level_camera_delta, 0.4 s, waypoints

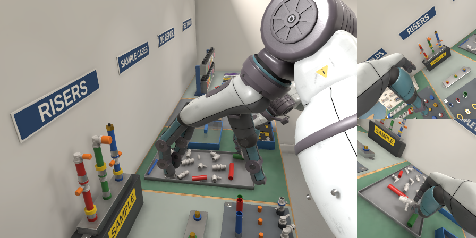R 238 635 1049, -17 99 0, -98 -17 8, 2, tips 21 41 153, 25 71 155, 9 54 84. L 42 269 388, 0 100 0, 94 0 -33, 119, tips 22 14 152, 30 -130 154, 6 -130 154. Base. Camera 714, -2 41 91, 100 6 0

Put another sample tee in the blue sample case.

R532493601500513505498t501512497i501489497m500500496 L501500500 B500500500
